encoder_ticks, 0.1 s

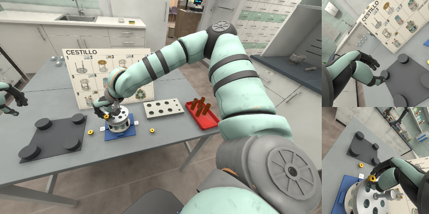R joints 114 62 -107 117 82 -40 61, 493 -81 115, 0 0 -100, 75 67 0, 16, tips 13 26 104, 20 54 105, 5 54 105. L joints 120 63 -104 98 104 -54 60, 587 136 202, 0 0 -100, -94 34 0, 28, tips 13 -19 105, 20 -59 106, 5 -60 106. Torso joints 220. Base. Camera 142 -52 495, 52 -47 -71, -60 -79 9
3351,2751,827,3377,2985,1595,2737,16,13,26,104,20,54,105,5,54,105,3410,2761,867,3163,3226,1431,2728,28,13,-19,105,20,-59,106,5,-60,106,220,0,0,2048

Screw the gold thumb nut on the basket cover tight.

3371,2715,827,3411,2909,1437,3094,0,14,36,101,20,51,104,5,49,103,3409,2761,867,3163,3226,1431,2728,28,13,-19,105,20,-59,106,5,-60,105,220,0,0,2048
